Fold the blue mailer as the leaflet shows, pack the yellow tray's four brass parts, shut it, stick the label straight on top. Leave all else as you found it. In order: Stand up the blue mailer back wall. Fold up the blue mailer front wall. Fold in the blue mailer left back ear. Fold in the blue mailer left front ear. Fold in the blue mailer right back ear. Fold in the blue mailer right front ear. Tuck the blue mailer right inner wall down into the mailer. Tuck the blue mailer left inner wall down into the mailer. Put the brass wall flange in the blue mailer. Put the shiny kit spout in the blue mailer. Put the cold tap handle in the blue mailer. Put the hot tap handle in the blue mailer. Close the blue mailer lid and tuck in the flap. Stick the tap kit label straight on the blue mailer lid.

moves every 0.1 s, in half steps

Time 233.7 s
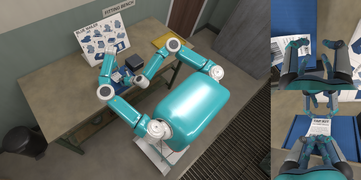C559 R485717398434560545573565521000t500494622i507500622m500507623r493500623e566659424 L467719421491599511401490508050t500532623i531500623m500468623r468500623e471673343

Rr514502492 L508520500
Rr514502492 L502516496
Rr514502492 L500512497
Rr514503492 L501508499
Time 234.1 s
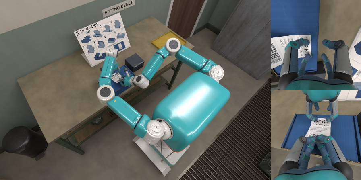C559 R485717398434560545573565521000t500494622i507500622m500507623r493500623e566660424 L467722421491599511401490508050t500532623i531500623m500468623r468500623e470675343

Rr514503492 Li501500500
Rr514503492
Rr514503492
Rt500506497i490500495m501490495r511502494
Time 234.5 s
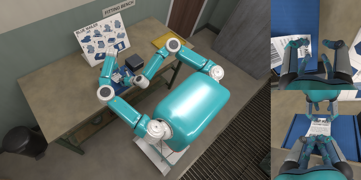C559 R485718398434560545573565521000t500494622i507500622m500507623r493500623e566660424 L467722421491599511401490508050t500532623i531500622m500469622r468500623e471676343

Rt500502499i496500498m500496498r504501498
Rt500499500i501500500m500501500r499500500 Li502500501m500499501
Rt500498500i502500500m500502500r498500500
Rm500502500
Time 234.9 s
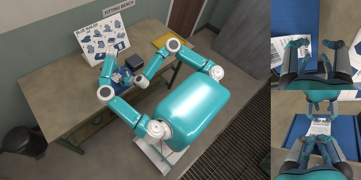C559 R485717398434560545573565521003t500492623i509500623m500508623r491500624e566660424 L467722421491599511401490508050t500532623i531500622m500469623r468500623e471676343

Rt500499500 L500506500500500500500i502500502
Lm500499502
Rm500502500
Rr500500499
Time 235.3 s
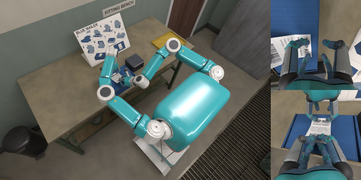C559 R485717397434560545573565521004t500491623i510500623m500508623r490500624e566660424 L467722421491599510401490508049t500532623i531500623m500469623r468500623e471676343

Li503500501
Lm500498501
hold
hold
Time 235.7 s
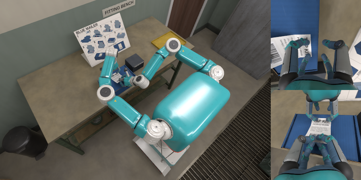C559 R485717397434560545573565521004t500491623i510500623m500509622r490500623e566660424 L467722421491599510401490508049t500532623i531500623m500469623r468500623e471676343

hold
R501498501 Li504500501
hold
Rm500502501 Lm500497500
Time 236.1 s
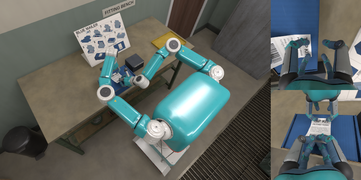C559 R485717398434560545573565521005t500491623i510500623m500509622r490500623e566660424 L467722421491599511401490508049t500532623i531500623m500469623r468500623e471676343

R500498500
L499506499
hold
R500498500 Li504500501
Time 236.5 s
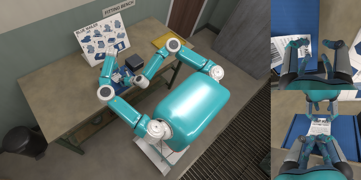C559 R485718398434560545573565521005t500491623i510500623m500510623r490500623e566660424 L467722421491599510401490508050t500532623i531500623m500469623r468500623e471676343

Lm500497501
hold
Rr500500501 Li505500501
hold
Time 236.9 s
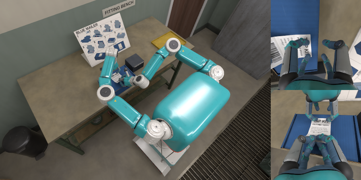C559 R485718398434560545573565521005t500491623i510500623m500510623r490500623e566660424 L467722421491599510401490508050t500532623i531500623m500469623r468500623e471676343

hold
Rm500501500r501500499
Li505500502
Lm500496501
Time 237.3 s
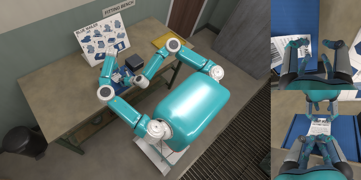C559 R485718398434560545573565521005t500491623i510500623m500510623r490500623e566660424 L467722421491599511401490508050t500532623i531500623m500469623r468500623e471676343

hold
Rm500500501
hold
hold
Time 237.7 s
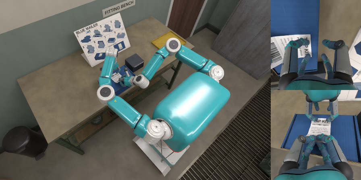C559 R485718398434560546573565521005t500491623i510500623m500510623r490500623e566660424 L467722421491599510401490508050t500532623i531500623m500468623r468500623e471676343

hold
Li506500502
hold
Rm500500499
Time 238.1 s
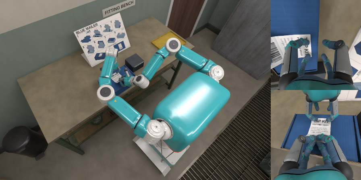C559 R485718398434560545573565521005t500491623i510500623m500510623r490500623e566660424 L467722421491599510401490508050t500532623i531500623m500468623r468500623e471676343

hold
hold
Lm500497502
hold
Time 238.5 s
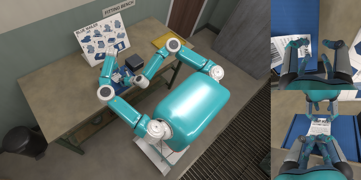C559 R485718398434560545573565521005t500491623i510500623m500509622r490500623e566660424 L467722421491599510401490508050t500532623i531500623m500468623r468500623e471676343

hold
Lm500497501
hold
hold
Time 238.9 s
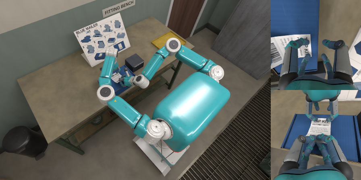C559 R485718398434560545573565521005t500491623i510500623m500509622r490500623e566660424 L467721421491599511401490508050t500532623i532500623m500468624r468500623e471676343

Li506500501
Rm500501501
hold
Lm500497500
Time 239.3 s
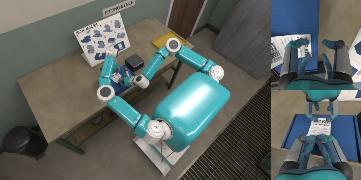C559 R485718398434560545573565521005t500491623i510500623m500510623r490500623e566660424 L467721421491599511401490508050t500532623i532500623m500468624r468500623e471676343

hold
hold
hold
hold
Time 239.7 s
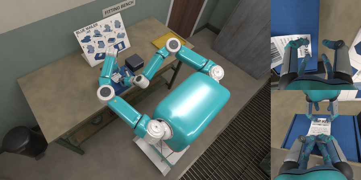C559 R485718398434560545573565521005t500491623i510500623m500510623r490500623e566660424 L467722421491599510401490508050t500532623i532500623m500468623r468500623e471676343

hold
Rr500500501
Rm500500501 Lm500498501
Rm500499500
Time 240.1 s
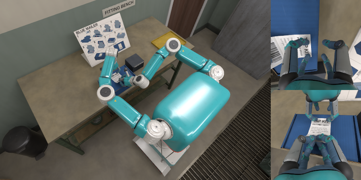C559 R485718398434560545573565521005t500491623i510500623m500510624r490500624e566660424 L467722421491599510401490508050t500532623i532500623m500468623r468500623e471676343

Rm500500499
Rm500500499r500500499 Li505500502
hold
hold
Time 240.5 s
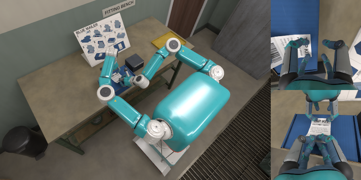C559 R485718398434560545573565521005t500491623i510500623m500509622r490500623e566660424 L467722421491599510401490508050t500532623i532500623m500468623r468500623e471676343

hold
Rt500496500i504500500m500505500r495500500 L499508499
Rt500495500m500506500 L499510499
Ri504500500m500507501
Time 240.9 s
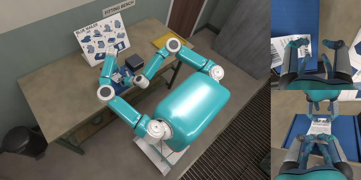C559 R485718398434560545573565521011t500487623i513500623m500511622r486500623e566660424 L467722421491599511401490508050t500532623i532500623m500468623r468500623e471676343

Rm500507502
Rt500499501m500506502 Li505500501m500498501
R500498500m500505502
Rt500499500m500503501
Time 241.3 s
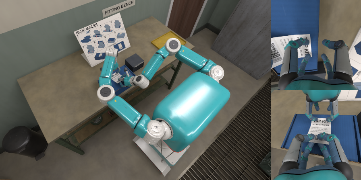C559 R485718398434560546573565521018t500486623i514500623m500517624r485500623e566660424 L467722421491599510401490508050t500532623i532500623m500468623r468500623e471676343

Rm500499500
Rm500497500
R501498499
R503498497
R503498494m500499499
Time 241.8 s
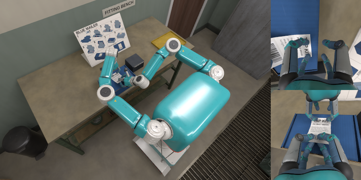C559 R486718398434560546573565521017t500485623i514500623m500515624r485500623e566660424 L467722421491599511401490508050t500532623i532500623m500468623r468500623e471676343

R505498493
R505500493 Li504500502
R505500493
R506500492
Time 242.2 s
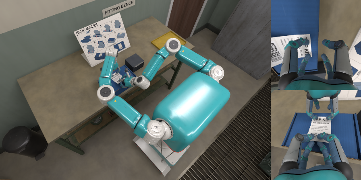C559 R487718396434560545573565521016t500485623i514500623m500514623r485500623e566660424 L467722421491599511401490508050t500532623i532500623m500468623r468500623e471676343

R506498492
R506498492
R505498493 Lm500498500
R505500493
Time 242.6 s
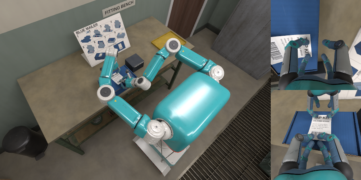C559 R488718395434560546573565521016t500485623i514500623m500514623r485500623e566659423 L467722421491599510401490508050t500532623i532500623m500468623r468500623e471676343

R505500493
R503498494
L499510499
Lm500499501
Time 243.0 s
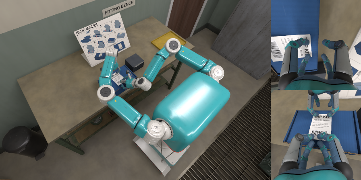C559 R489718394434560545573565521016t500485623i514500623m500514623r485500623e566659423 L467722421491599510401490508051t500532623i532500623m500468623r468500623e471676343

hold
R501498499t500496500i505500500m500505500r496500499
R509496492t500495500i506500500m500506500r495500499
R515492487r495500500
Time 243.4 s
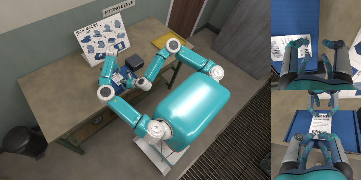C559 R489718393434560545573565521020t500483623i516500623m500516623r484500623e566659423 L467722421491599510401490508050t500532623i532500623m500468623r468500623e471676343

R524486491
R535480503t500496500i505500500m500505500r495500500
R547470519496504498500t500488500i512500500m500512500r488500500
R555464531493510498500t500484500i516500500m500516500r484500500 L499508499
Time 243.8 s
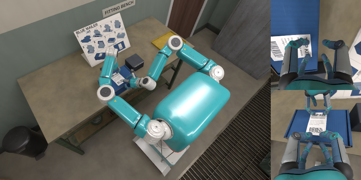C559 R497714394435560545574565520035t500476623i524500623m500524623r476500623e569655426 L467722421491599510401490508050t500532623i532500623m500468623r468500623e471676343

R557460551486522499500 L500494497
R553462570478534496500 L503478492
R553462582472542496500 L512470481m500501500
R551462583470546497500 L527470467i498500499
